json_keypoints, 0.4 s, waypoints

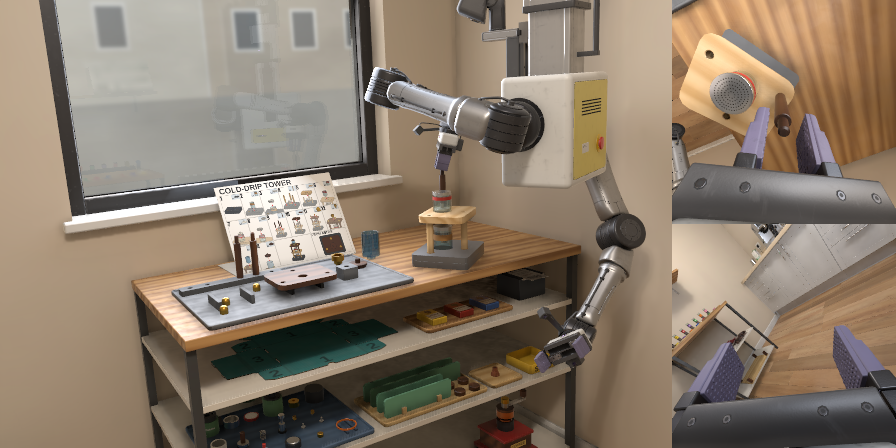R -97 238 682, -7 100 5, 85 8 -52, 94. L 397 -99 1090, 22 14 -96, 56 -83 1, 31. Base. Camera -595 1670 1344, 62 -76 -21, -78 -62 -6
{"right": {"points": [-89.3, 118.1, 675.7, -145.9, 232.9, 711.2, -49.0, 242.4, 651.8]}, "left": {"points": [370.7, -116.2, 1205.3, 411.7, -120.3, 1089.7, 382.9, -77.8, 1089.4]}, "base": [0.0, 0.0, 0.000]}

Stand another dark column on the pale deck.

{"right": {"points": [-89.4, 118.2, 675.8, -145.9, 233.1, 711.3, -49.1, 242.5, 651.9]}, "left": {"points": [395.9, -77.7, 1235.7, 441.1, -81.7, 1120.9, 407.9, -34.9, 1120.6]}, "base": [0.2, -0.1, 0.000]}
